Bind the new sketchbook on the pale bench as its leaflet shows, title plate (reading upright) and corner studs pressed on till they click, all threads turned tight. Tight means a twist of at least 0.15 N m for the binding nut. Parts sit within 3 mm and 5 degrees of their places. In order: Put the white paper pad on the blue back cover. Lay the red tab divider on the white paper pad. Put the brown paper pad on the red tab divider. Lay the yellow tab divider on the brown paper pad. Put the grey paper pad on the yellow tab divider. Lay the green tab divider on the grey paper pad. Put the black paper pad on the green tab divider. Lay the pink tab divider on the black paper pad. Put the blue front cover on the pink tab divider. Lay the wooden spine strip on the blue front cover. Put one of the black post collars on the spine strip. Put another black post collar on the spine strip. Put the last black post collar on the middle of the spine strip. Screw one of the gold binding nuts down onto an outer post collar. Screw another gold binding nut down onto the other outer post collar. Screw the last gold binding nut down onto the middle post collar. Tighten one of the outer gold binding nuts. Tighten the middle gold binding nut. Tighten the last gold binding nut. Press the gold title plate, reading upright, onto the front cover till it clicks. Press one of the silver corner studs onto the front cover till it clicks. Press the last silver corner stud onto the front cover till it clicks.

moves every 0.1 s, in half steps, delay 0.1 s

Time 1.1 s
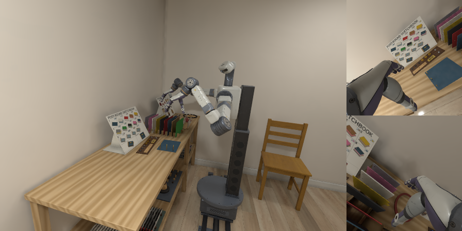C514 R488575679500600500404500528096t515488623i521606624m504606625r487607622l472604602e566552732 L507566535500600500596500472096t515512623i521394624m504394625r487393622l472396602e576577494

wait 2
Ri501500500r500489501l500498501
Ri502500500m501500500r500458494l502476507
Rm502500500r502436467l506446496
Rm502500500r503448447l507439468
Ri501500500r502476456l504462454
Rl502488463
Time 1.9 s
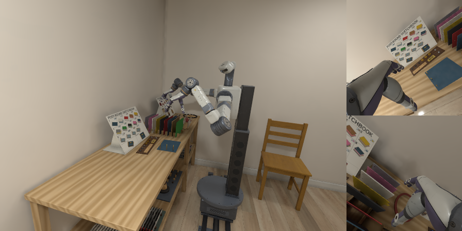C514 R488575679500600500404500528096t515488623i523606624m506606625r489543592l477551598e566552732 L507566535500600500596500472096t515512623i521394624m504394625r487393622l472396602e576577494

Rl500500483
Rt500501500i500499500m500499500r500501495
R500492500t500512501i500485501m500488500
R500482500i500485501
R500480500t500514501i500487500m500488500
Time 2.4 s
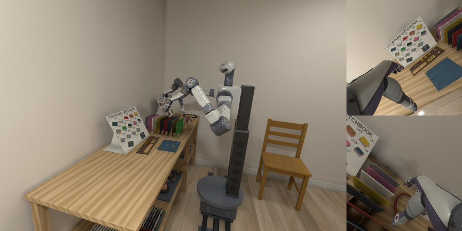C514 R488575679500600500404500528096t515491624i524601625m506603625r490540567l478539560e566551732 L507566535500600500596500472096t515512623i521394624m504394625r487393622l472396602e576577494

R500488500t500512500i500489500m500488500
Rt500513500i500488500m500488500
Rt500513500i500488500m500488500
Rt500512500i500488500m500488500
Rt500510500i500488500m500488500
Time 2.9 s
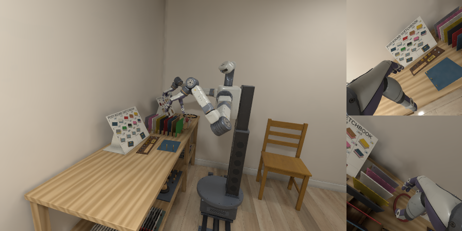C514 R488572679500600500404500528054t515512624i524579625m506583625r490540566l478539560e565550731 L507566535500600500596500472096t515512623i521394624m504394625r487393622l472396602e576577494

Rt500509500i500488500m500488500
Rt500509500i500489500m500488500 B500501500
Rt500510500i500494500m500489500 B500505502
Rt500509500i500496500m500494500 B500511506
Rt500504500m500496500 B500518510
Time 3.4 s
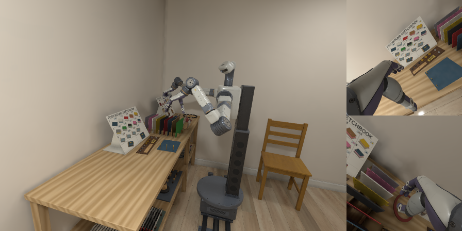C514 R488572679500600500404500528022t515527625i524562626m506564626r490540566l478539560e565550730 L507566534500600500596500472096t515512623i521394624m504394625r487393622l472396602e576577493

Rt500500499 B500524513
Rt500507498i499496499m500495498r500500499l501501498 B500531516
Rt500502500i500500499m501500500r500499500l501500500 B501537520
Ri500501500m500501500r500499500 B502543522
Rr500500501 B503549525
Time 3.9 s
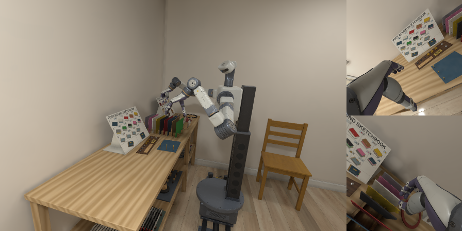C514 R482572658500600500403500523009t515535623i523559625m506559625r490540566l479539559e556550714 L508566515500600500597500477096t515512623i521394624m504394625r487393622l472396602e578577477

Rm500501500 B504554528
B505558530
B506563533
Rr500500499 B509566534
B511568535
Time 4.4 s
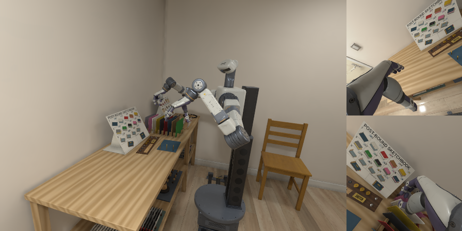C514 R469572615500600500401500513013t515533624i523561625m506561625r490540567l479539560e537550678 L510566475500600500599500487096t515512623i521394624m504394625r487393622l472396602e584577445

B513570536
B515573538
B517573539
B520573539
B522572538
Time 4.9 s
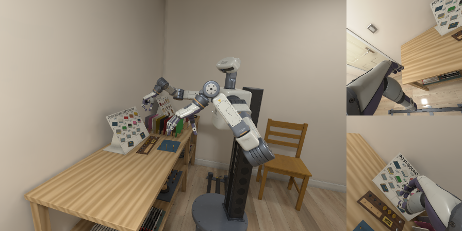C514 R455572558500600500400500499013t515533624i523561625m506561625r490540566l479539560e513550629 L514566425500600500600500501096t515512623i521394624m504394625r487393622l472396602e592577405

B523571538
B525569537
B526566536
B527562535
B527559533
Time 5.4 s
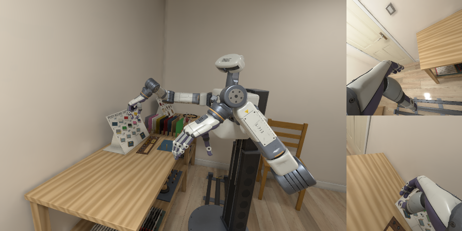C514 R443572499500600500401500486013t515533624i523561625m506561625r490540566l479539560e491550578 L520566375500600500599500514096t515512623i521394624m504394625r487393622l472396602e599577367

B526554531
B525549528
B524544526
B522538523
B520534521
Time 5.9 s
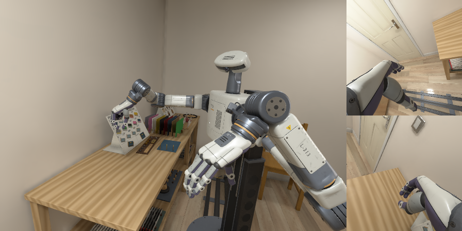C514 R436572452500600500403500475013t515533624i523561625m506561625r490540566l479539560e475550536 L526566337500600500597500525096t515512623i521394624m504394625r487393622l472396602e606577338

B517528518
B515523514
B511516510
B507511507
B504506504
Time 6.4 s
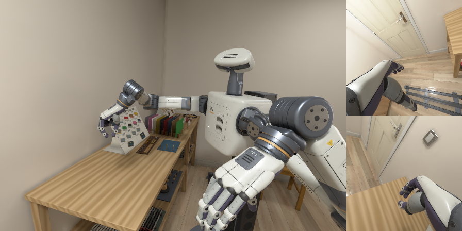C514 R433572426500600500405500469013t515533624i523561625m506561625r490540566l479539560e467550513 L530566318500600500595500531096t515512623i521394624m504394625r487393622l472396602e609577323

hold
hold
hold
hold
hold
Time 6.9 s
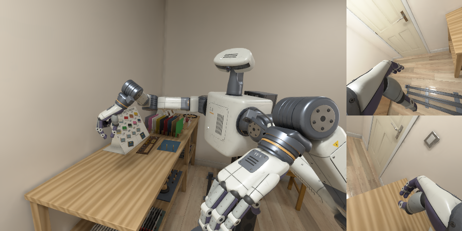C514 R432572425500600500405500468013t515533624i523561625m506561625r490540566l479539560e466550511 L530566316500600500595500532096t515512623i521394624m504394625r487393622l472396602e610577322

hold
hold
hold
R500498498498504498500
R499496496493506497500
R501494494492508497500
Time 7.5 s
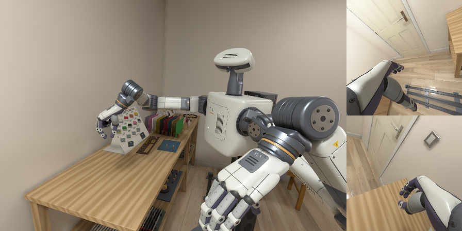C514 R432572424500600500405500469013t515533624i523561625m506561625r490540566l479539560e466550511 L530566316500600500595500532096t515512623i521394624m504394625r487393622l472396602e610577322

R501492494491508495500
R501490492489512494500
R501488490487514492500
R500488488485516492500
R500486488482518490500
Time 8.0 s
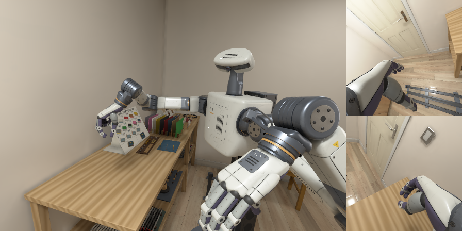C514 R433570422505599490403502478013t515533624i523561625m506561625r490540566l479539560e466550510 L530566316500600500595500532096t515512623i521394624m504394625r487393622l472396602e610577322

R498484486480520489500
R498482486480522487500
R500482486478524487500
R500480484476528485500
R498478484473530484500
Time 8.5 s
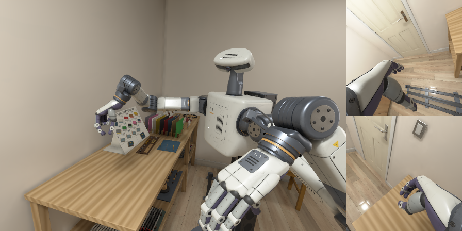C514 R433565418511596473401510494013t515533624i523561625m506561625r490540566l479539560e466551508 L530566316500600500595500532096t515512623i521394624m504394625r487393622l472396602e610576322

R496476484473532480500
R496476484472532478500
R496474484470534476500
R496472486470536474500
R494472487468538472500
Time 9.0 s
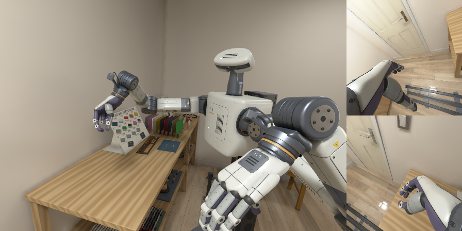C514 R432559413515584448405528517013t515533624i523561625m506561625r490540566l479539560e466553505 L530566316500600500595500532096t515512623i521394624m504394625r487393622l472396602e610577322

R492474487469540470500
R490472489467544466500e502514484
R491472491468544464500e503518477
R491474493468544462500e503518479
R489474494468546458500
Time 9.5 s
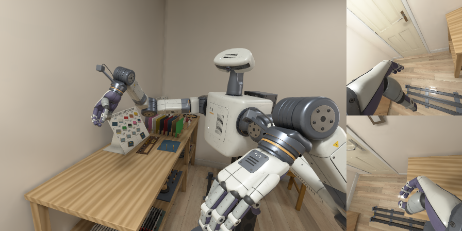C514 R430551409512562422427558535013t515533624i523561625m506561625r490540566l479539560e466556501 L530566316500600500595500532096t515512623i521394624m504394625r487393622l472396602e610577322

R487476496467548456500
R486476500469550452500
R486480502470550450500
R486484502470548446500
R486488504471550444500e505518479
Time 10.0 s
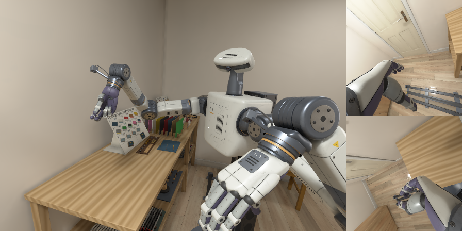C514 R426544408495537407471588537013t515533624i523561625m506561625r490540566l479539560e467558497 L530566316500600500595500532096t515512623i521394624m504394625r487393622l472396602e610576322

R487490506473550439500e507520477
R489494508474550435500e507518477
R489498510476550433500e505514479
R492502511478550431500e505516481
R494504513481548426500e507516481
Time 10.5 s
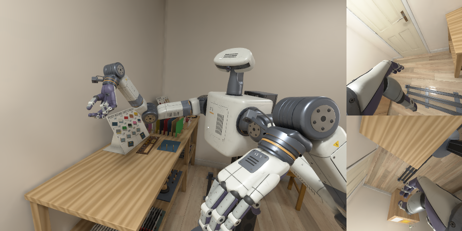C514 R422542410470525408533593514013t515533624i523561625m506561625r490540566l479539560e468562492 L530566316500600500595500532096t515512623i521394624m504394625r487393622l472396602e610576322

R498510512482546422500e505514479
R500512512486544417500e507514479
R503516510488542417500e509520480
R508516511491540412500e509518480
R512518510493538410500e511522480
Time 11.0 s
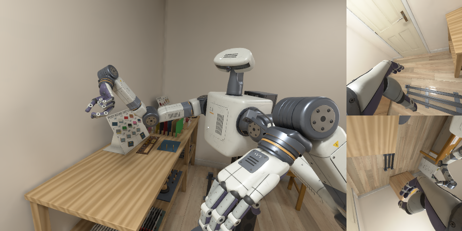C514 R421544413456538419583552480013t515533624i523561625m506561625r490540566l479539560e470566487 L530566316500600500595500532096t515512623i521394624m504394625r487393622l472396602e610577322

R514516510496534408500e511518478
R518518510498530405500e511520478
R520518509502526403500e511518478
R524516509504522400500e513520478
R524514509505516400500e513518478
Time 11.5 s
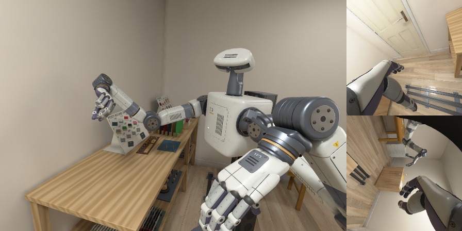C514 R426550416477565428586480454013t515533624i523561625m506561625r490540566l479539560e472571482 L530566316500600500595500532096t515512623i521394624m504394625r487393622l472396602e610577322

R524512511507512400500e513520480
R524510511511506399500e513518480
R524508511513502399500e515520480
R522504511513496397500e515518476
R518502513513490399500e517520479
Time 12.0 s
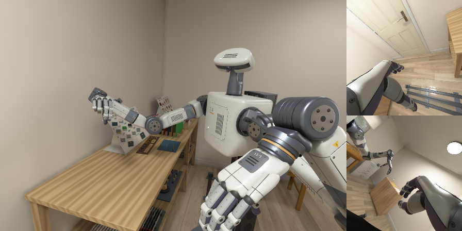C514 R434553419531568433538427444013t515533624i523561625m506561625r490540566l479539560e476575476 L530566316500600500595500532096t515512623i521394624m504394625r487393622l472396602e610577322

R514500516514484401500e515518480
R510490525510478402500e515518482
R503464550490470406500e517516479
R495428600455470428500e512510484
R490402651418482464500e504500489
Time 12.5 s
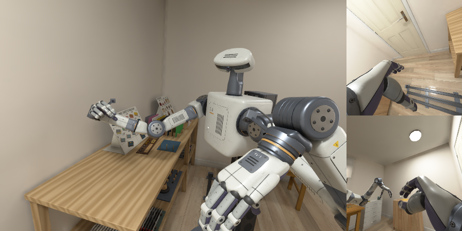C514 R439549425581522446481423440013t515533624i523561625m506561625r490540566l479539560e480580471 L530566316500600500595500532096t515512623i521394624m504394625r487393622l472396602e610577322

R493404687398500497500
R503424702391514514500
R516454706392520520500
R530484702392524522500
R538510692395526526500
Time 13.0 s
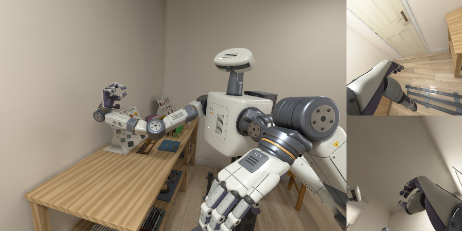C514 R439527469584474452478403513013t515533624i523561625m506561625r490540566l479539560e480579471 L530566316500600500595500532096t515512623i521394624m504394625r487393622l472396602e610577322

R547524683397526527500
R548526677399526529500
R548520677399526529500
R543510682399524527500e467448535
R543506694397518525500e463442550
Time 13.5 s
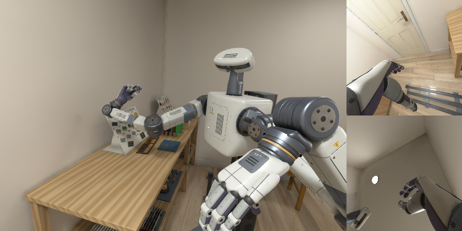C514 R449531515582455464507447584013t515533624i523561625m506561625r490540566l479539560e477573473 L530566316500600500595500532096t515512623i521394624m504394625r487393622l472396602e610577322

R543508706395512526500e463434564
R547516707395502528500e464428570
R548530699401494529500e472430571
R546546687406486532500e478432572
R539558670414480537500e484434573
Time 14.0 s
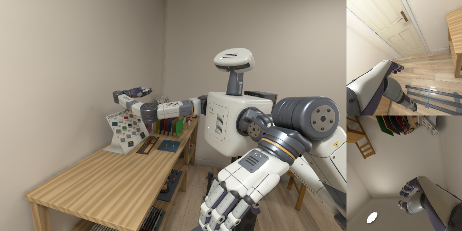C514 R460536564590457498518532593013t515533624i523561625m506561625r490540566l479539560e468558488 L530566316500600500595500532096t515512623i521394624m504394625r487393622l472396602e610577322

R533568653423474542500e488432570
R525574642432472544500e496436571
R517576627442470547500e500438571
R507572614453468549500e504442570
R499568601461468550500e508448566
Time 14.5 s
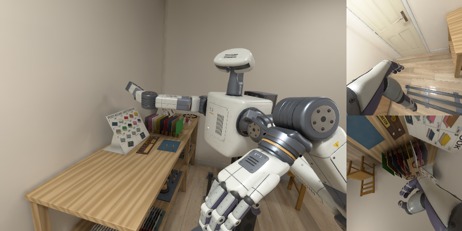C514 R467555602595499532482581556013t515533624i523561625m506561625r490540566l479539560e466543507 L530566316500600500595500532096t515512623i521394624m504394625r487393622l472396602e610577322

R495562592469470551500e511452563
R492554584475474552500e515454562
R490548580482478553500e520456564
R489540576489480550500e521460560
R488534572495484549500e523464557
